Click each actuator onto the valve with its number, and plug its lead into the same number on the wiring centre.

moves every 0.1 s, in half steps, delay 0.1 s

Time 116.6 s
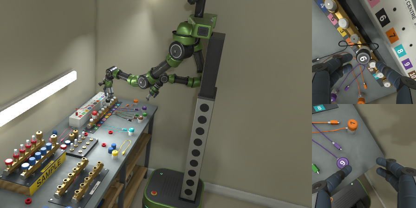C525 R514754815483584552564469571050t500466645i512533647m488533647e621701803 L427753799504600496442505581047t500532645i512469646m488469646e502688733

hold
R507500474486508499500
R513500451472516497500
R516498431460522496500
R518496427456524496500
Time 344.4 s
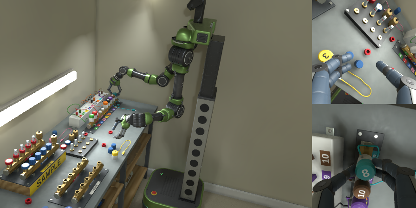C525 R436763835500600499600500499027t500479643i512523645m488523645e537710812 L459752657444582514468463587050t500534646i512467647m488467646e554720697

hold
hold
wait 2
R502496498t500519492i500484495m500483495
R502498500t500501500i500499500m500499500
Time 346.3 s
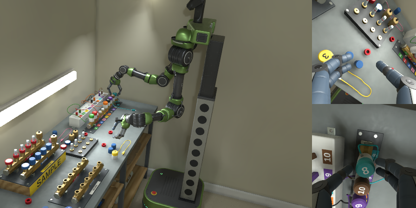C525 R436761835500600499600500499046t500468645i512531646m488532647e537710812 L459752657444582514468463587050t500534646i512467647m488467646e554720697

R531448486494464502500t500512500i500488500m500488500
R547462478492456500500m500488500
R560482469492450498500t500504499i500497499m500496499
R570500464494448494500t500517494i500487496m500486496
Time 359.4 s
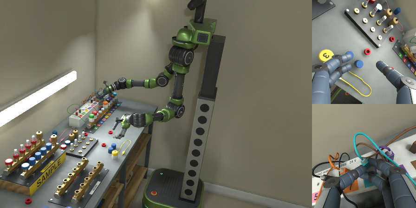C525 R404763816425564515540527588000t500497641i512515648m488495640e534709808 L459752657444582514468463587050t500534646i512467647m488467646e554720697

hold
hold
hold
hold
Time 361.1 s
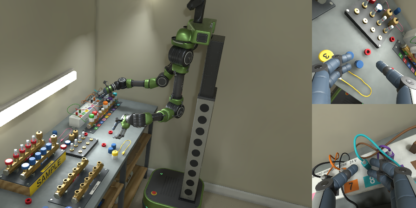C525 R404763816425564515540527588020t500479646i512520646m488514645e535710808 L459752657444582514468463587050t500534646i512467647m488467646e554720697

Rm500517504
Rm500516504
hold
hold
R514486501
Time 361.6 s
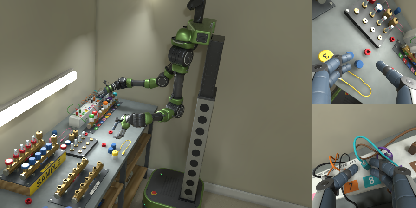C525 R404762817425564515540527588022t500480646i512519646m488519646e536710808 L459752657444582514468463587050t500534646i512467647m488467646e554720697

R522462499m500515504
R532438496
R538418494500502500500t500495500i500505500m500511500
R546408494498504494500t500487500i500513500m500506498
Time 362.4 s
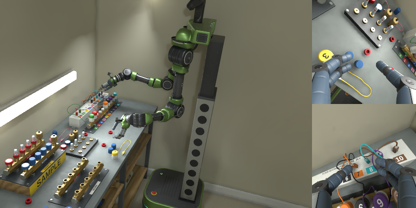C525 R416743816431571515545526585049t500467646i512532646m488535647e546715806 L459752657444582514468463587050t500534646i512467647m488467646e554720697

R623446514482522457500
R633466517482522455500
R637478521482522455500
R639488523482522455500
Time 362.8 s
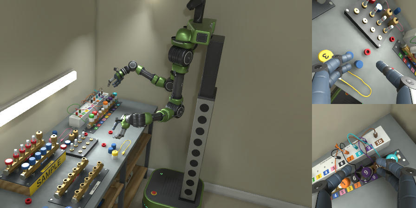C525 R434735817450585514559522577050t500466646i512533646m488533647e553717806 L459752657444582514468463587050t500534646i512467647m488467646e554720697

R639492525482522455500
R641496525482520455500
R641496523482520455500
R639494523482520455500
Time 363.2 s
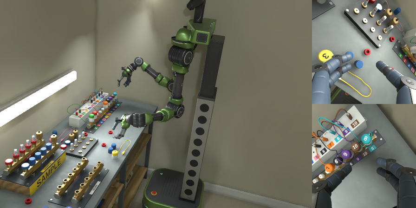C525 R456734821472595510572514568050t500466646i512533646m488533647e559718806 L459752657444582514468463587050t500534646i512467647m488467646e554720697

R633490521482520457500
R615490518484516463500
R591490513486514471500
R559492509491508480500
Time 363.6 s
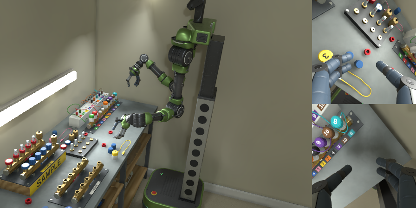C525 R476732824493600503580504560050t500466646i512533646m488533647e564719806 L459752657444582514468463587050t500534646i512467647m488467646e554720697

R532496504495504488500
hold
hold
R502498500
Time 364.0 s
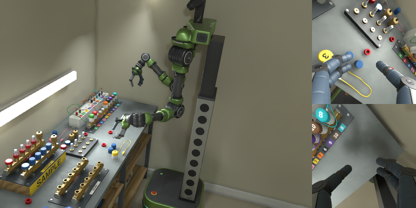C525 R481732825500600500582500558050t500466646i512533646m488533647e565719806 L459752657444582514468463587050t500534646i512467647m488467646e554720697

hold
hold
B500504500
R502500500 B500512500
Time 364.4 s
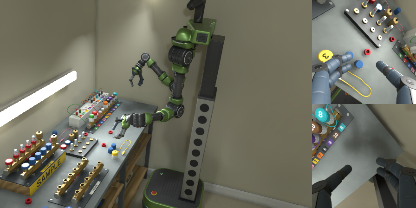C525 R481732825500600500582500558050t500466646i512533646m488533647e564719806 L459752657444582514468463587050t500534646i512467647m488467646e554720697

B500521500
B500529500
B500537500
B500545500
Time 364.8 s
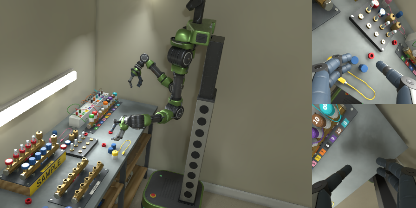C525 R479732816500600500582500558050t500466646i512533646m488533647e562719799 L457752648444582514468463587050t500534646i512467647m488467646e552720690

B500552500
B501557500
B501561499
B500565499
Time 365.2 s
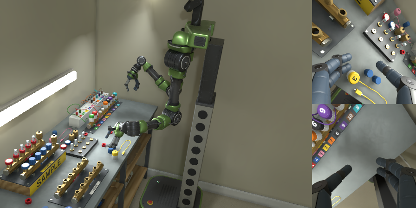C525 R473732794500600500582500558050t500466646i512533646m488533647e557719778 L451752627444582514468463587050t500534646i512467647m488467646e547720669

B500568500
B500570500
B500570500
B500570500
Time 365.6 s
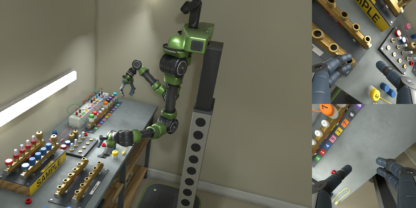C525 R466732767500600500582500557050t500466646i512533646m488533647e550719751 L443752599444582514468463587050t500534646i512467647m488467646e539720642

B501568500
B501565499
B500561499
B500557500
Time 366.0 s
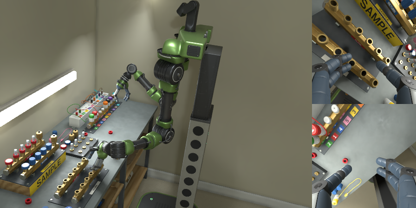C525 R459732739500600500582499557050t500466646i512533646m488533647e543719724 L436752571444582514468463587050t500534646i512467647m488467646e532720615

B500552500
B500545500
B500537500
B500529500
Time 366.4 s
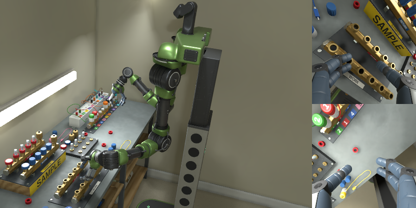C525 R453732719500600501582499557050t500466646i512533646m488533647e537719702 L431752551444582515468463587050t500534646i512467647m488467646e526720593

B500521500
B500513500
hold
hold
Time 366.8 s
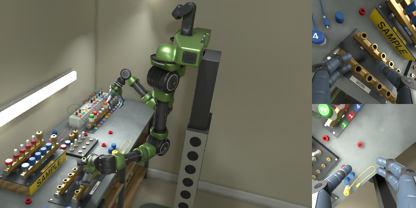C525 R451732711500600500582499557050t500466646i512533646m488533647e535719693 L429752544444582514468463587050t500534646i512467647m488467646e524720584

hold
hold
hold
hold
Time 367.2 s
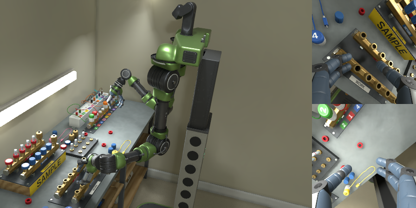C525 R452732712500600500582500557050t500466646i512533646m488533647e535719693 L429752544444582514468463587050t500534646i512467647m488467646e524720584

L499500490502496494500
L499496484501490488500
L497490474503482480500
L496482468503476476500
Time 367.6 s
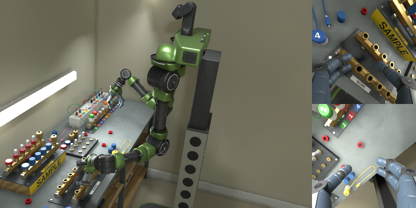C525 R451732712500600500582500557050t500466646i512533646m488533647e535719693 L429752543447584513465464586050t500534646i512467647m488467646e523720583

L494472462505472472500
L494466460504470470500
L494464460504468470500
L494464458505466472500
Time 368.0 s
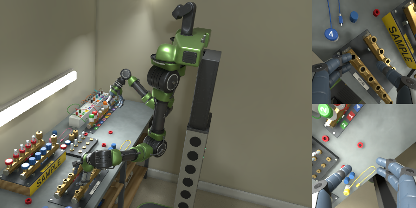C525 R452732712500600500582500557050t500466646i512533646m488533647e535719693 L428748537458591509448468579050t500534646i512467647m488467646e520720579

L494468458505466472500
L494476456505466474500
L492486454505466476500
L494500454503464476500
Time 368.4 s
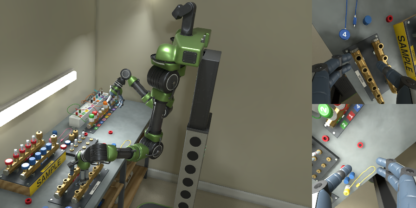C525 R451732712500600500582500557050t500466646i512533646m488533647e535719693 L427744530471596505430476567050t500534646i512467647m488467646e515720574

L494514454503464478500
L494526456503462478500
L496536460503460480500
L496544462503460480500
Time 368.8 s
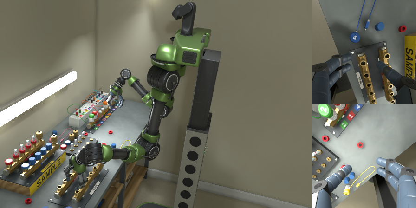C525 R451732712500600500582500557050t500466646i512533646m488533647e535719693 L426747523483598503416484552050t500534646i512467647m488467646e510719570

L496550464501458482500
L496554466501458484500
L496556466499456486500
L496556466499456486500
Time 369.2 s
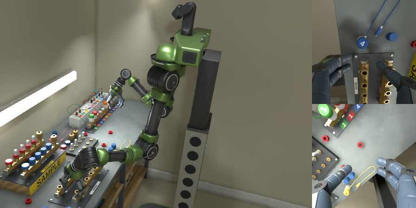C525 R451732712500600500582500557050t500466646i512533646m488533647e535719693 L425754517492600501405492531050t500534646i512467647m488467646e508719569

L496554464499456488500
L496550464499458490500
L496538468500464494500
L499526474498472496500
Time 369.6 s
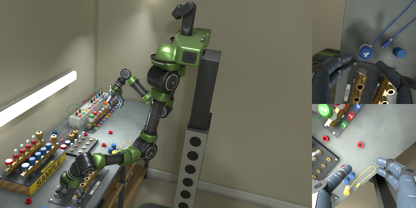C525 R451732712500600500582500557050t500466646i512533646m488533647e535719693 L424763512499600501400499509050t500534646i512467647m488467646e507718567

L499514482
hold
hold
hold
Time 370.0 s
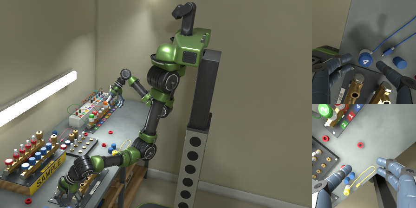C525 R451732712500600500582500557050t500466646i512533646m488533647e535719693 L424766509500600500400500499050t500534646i512467647m488467646e506718567

hold
L500506506500506500500
L497514510500514500500
L495524516502524500500
L495528516502528502500
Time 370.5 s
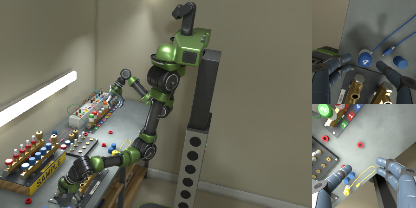C525 R452732712500600500582500557050t500466646i512533646m488533647e535719693 L424767510500600500400500503050t500534646i512467647m488467646e506718567

L497532512500524502500
L498536508500516502500
L500538504
L502538502500504500500
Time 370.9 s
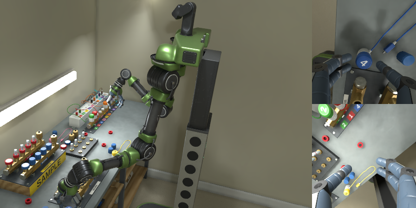C525 R451732712500600500582500557050t500466646i512533646m488533647e535719693 L423772511500600500401500515050t500534646i512467647m488467646e505718566

L502528502
hold
hold
Lt500496500i500505500m500504500
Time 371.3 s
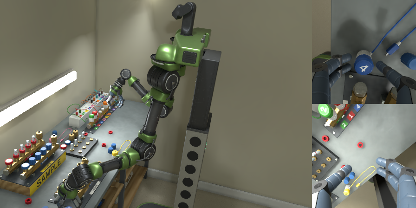C525 R451732712500600500582500557050t500466646i512533646m488533647e535719693 L423777511500600500401500516050t500534646i512467647m488467646e505718566

L502500500t500488500i500513500m500512500
Lt500488500
Lt500496500i500503500m500508501
Lt500491497i500507498m500506499
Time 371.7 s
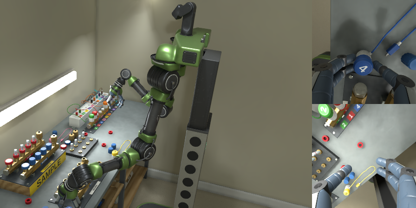C525 R451732712500600500582500557050t500466646i512533646m488533647e535719693 L423777511500600500401500516032t500525646i512476647m488475647e505718566

Lt500478490i500517493m500516494
Lt500466482i500527489m500525489
Li500527489m500526489
Lt500467481i500529487m500529487
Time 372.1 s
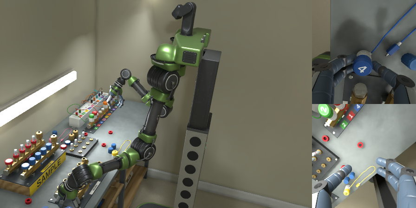C525 R451732712500600500582500557050t500466646i512533646m488533647e535719693 L423777511500600500401500516028t500522644i512477646m488476646e505718566

Lt500466482i500530487m500530487
Li500531486
Lm500530486
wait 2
L502474502
L502446502
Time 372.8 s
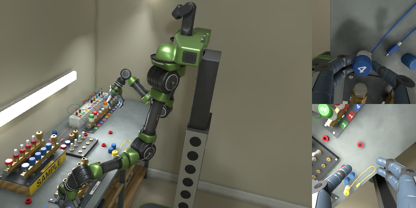C525 R451732712500600500582500557050t500466646i512533646m488533647e535719693 L423777511500600500401500516028t500521643i512477646m488476646e505718566

L502414500500504504500
L502392500500508508500
L500374496499514514500
L498362492499520520500
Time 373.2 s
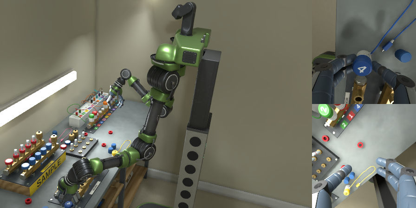C525 R451732712500600500582500557050t500466646i512533646m488533647e535719693 L423767511498600500402498517028t500521643i512477646m488476646e505718566

L493354486497522524500
L491350482497524526500
L489350481497526526500
L489350481497526526500
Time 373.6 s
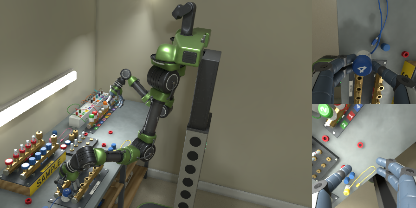C525 R452732712500600500582500557050t500466646i512533646m488533647e535719693 L421746510487599500405487528028t500521643i512477646m488476646e504717563

L489350483497526526500
L491348484497526526500
L491348486497526526500
L493348490497526526500
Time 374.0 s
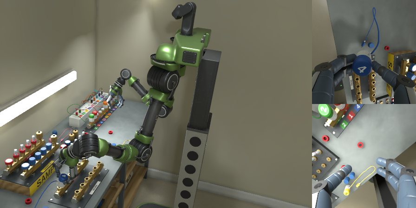C525 R451732712500600500582500557050t500466646i512533646m488533647e535719693 L419723507473596501412475541028t500521643i512477646m488476646e499715556

L498348494497526526500
L500348498497526526500
L502348500499526526500t500467483m500531486
L502348502499526526500
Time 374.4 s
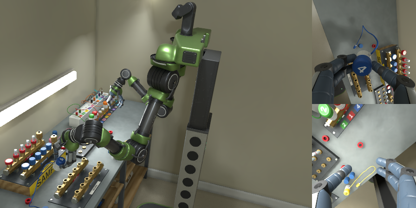C525 R451732711500600500582500557050t500466646i512533646m488533647e535719693 L417699505460592504423464553028t500521643i512477646m488476646e494710546

L504348504499524528500
L504348506497524528500
L504350508497524526500
L504356506497524526500
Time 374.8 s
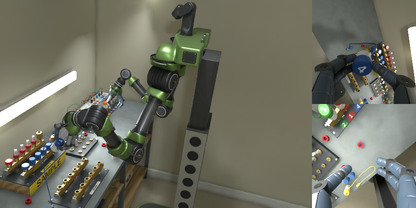C525 R451732711500600500582500557050t500466646i512533646m488533647e535719693 L417676506448585509436454562028t500521643i512477646m488476646e489703535

L504376504497522522500
L504400502499518518500
L504434502
hold
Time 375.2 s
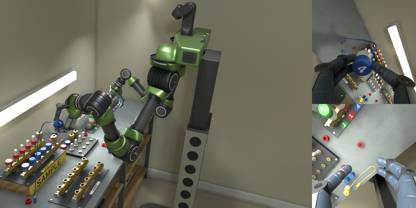C525 R451732711500600500582500557050t500466646i512533646m488533647e535719693 L417656506440578515450449570028t500521643i512477646m488476646e485694525

hold
L502494502
hold
hold
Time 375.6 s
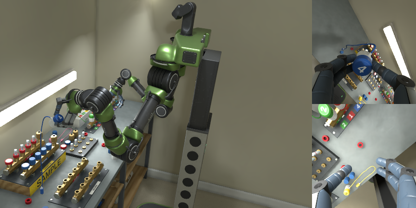C525 R451732711500600500582500557050t500466646i512533646m488533647e535719693 L417652506438577516453447571028t500521643i512477646m488476646e484691523

hold
hold
L504496504t500468484m500531485
hold
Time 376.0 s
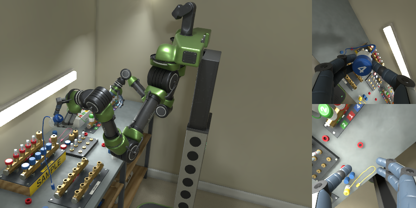C525 R451732711500600500582500557050t500466646i512533646m488533647e535719693 L416652506438577516453447571028t500521643i512477646m488476646e484691523

hold
hold
hold
L504498502
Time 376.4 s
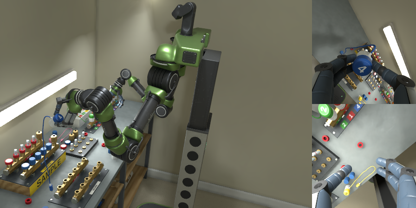C525 R451732711500600500582500557050t500466646i512533646m488533647e535719693 L417652506438577516453447571028t500521643i512477646m488476646e484691523

hold
hold
hold
hold
